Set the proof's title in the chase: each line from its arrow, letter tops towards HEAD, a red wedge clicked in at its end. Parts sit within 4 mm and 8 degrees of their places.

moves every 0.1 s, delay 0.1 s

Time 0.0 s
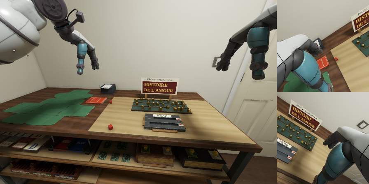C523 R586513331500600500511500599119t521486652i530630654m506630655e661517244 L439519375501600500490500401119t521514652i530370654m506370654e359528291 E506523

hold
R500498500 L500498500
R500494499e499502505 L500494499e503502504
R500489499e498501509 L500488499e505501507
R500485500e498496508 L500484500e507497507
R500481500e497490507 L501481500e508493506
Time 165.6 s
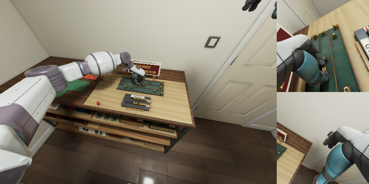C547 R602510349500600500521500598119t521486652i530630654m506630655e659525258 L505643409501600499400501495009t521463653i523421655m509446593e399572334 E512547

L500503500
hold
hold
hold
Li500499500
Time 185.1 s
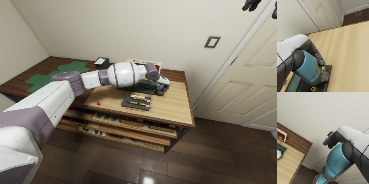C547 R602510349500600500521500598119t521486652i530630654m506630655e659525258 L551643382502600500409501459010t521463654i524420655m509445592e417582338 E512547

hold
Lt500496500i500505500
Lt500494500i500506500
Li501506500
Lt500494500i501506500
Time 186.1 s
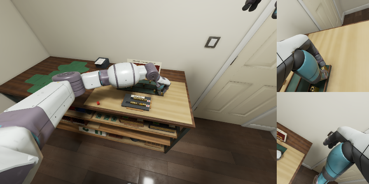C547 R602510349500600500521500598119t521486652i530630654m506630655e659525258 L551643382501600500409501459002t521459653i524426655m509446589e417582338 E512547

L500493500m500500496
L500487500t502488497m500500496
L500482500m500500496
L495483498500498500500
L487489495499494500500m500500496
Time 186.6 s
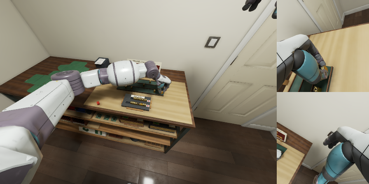C547 R602510349500600500521500598119t521486652i530630654m506630655e659525258 L551637382502600500409502458001t521458653i524426655m509446584e415579338 E512547

L475495491499489500500e475497493
L463497487500484500500m500499497e464499487
L455497484500481500500e459502482
L453497482500480500500e459503480
L453498482500480500500e461502479
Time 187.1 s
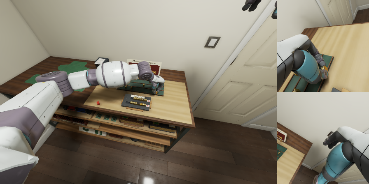C547 R602510350500600500521500598119t521486652i530630654m506630655e659525258 L533635376502600500423502436002t521458653i524426655m509445580e397580331 E512547

L454499483499480500500e463502479
L454500484499480501500e466501478
L453501484499480501500e468500478
L453500483500480501500e469498477
L452502482499480501500e470498477
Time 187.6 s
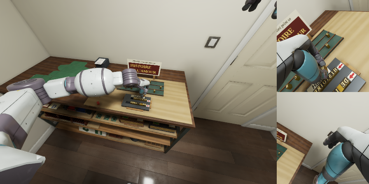C547 R602510349500600500521500598119t521486652i530630654m506630655e659525258 L507634367503600501453502412002t521458653i524426655m509445580e377580318 E512547

L456501484500481501500e473497479
L462503486499484501500e478497482
L471502490499488501500e484497486
L479502493499491501500e490498490
L488503496500494501500e495499494
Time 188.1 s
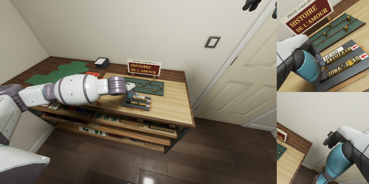C547 R602510349500600500521500598119t521486652i530630654m506630655e659525258 L487635360503600501480501402002t521458653i524426655m509445580e366578308 E512547

L495505498
L500505500
L501504500499500501500
Lt503488497m500499499
L500499500
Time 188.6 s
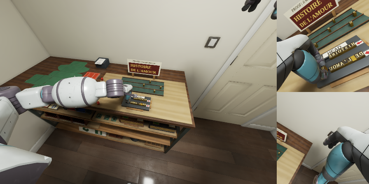C547 R602510350500600500521500598119t521486652i530630654m506630655e659525258 L485637359501600501484501401002t521458653i524426655m509445579e366579308 E512547

hold
L500501500
L500504500500498500500
L500506501500497500500
L500506501500497500500
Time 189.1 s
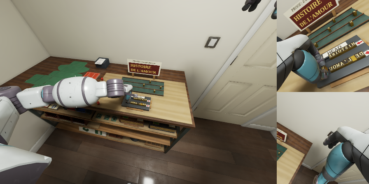C547 R602510350500600500521500598119t521486652i530630654m506630655e659525258 L485638359501600500486501401003t522458653i524426655m509444579e366580308 E512547

L500505501
L500505500
L500505499
L500506499
L502505500
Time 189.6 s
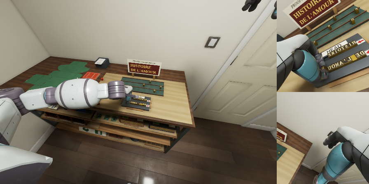C547 R602510350500600500521500598119t521486652i530630654m506630655e659525258 L485641360501600500488501401003t522458653i524426655m509444579e367582308 E512547

L503504500
L503503500
hold
hold
L500500500
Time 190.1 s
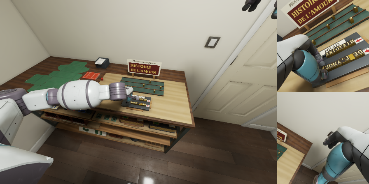C547 R602510350500600500521500598119t521486652i530630654m506630655e659525258 L486642359501600500488500401003t522458653i524426655m509444579e368583308 E512547

hold
hold
Lt502489497i501511497
Lt501496499i501504499
Lt500501500i501500500
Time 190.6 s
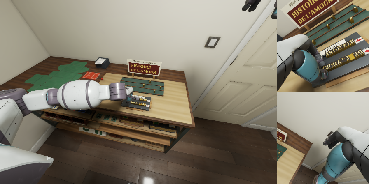C547 R602510350500600500521500598119t521486652i530630654m506630655e659525258 L486642359501600500488501401003t522458653i524426655m509444579e368583308 E512547

Li500499500
Lt500501500
Li499499500
Lt501502500i500498500
Lt501504500i500496500
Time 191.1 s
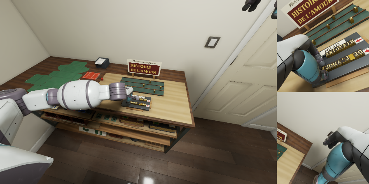C547 R602510350500600500521500598119t521486652i530630654m506630655e659525258 L486642359501600500488501401006t522460653i524424655m509444579e368583308 E512547

Lt500504500
Lt500502500m500500502
Lm500502508
L500497500t499500500m500502509
L500493500i499500500m500501505
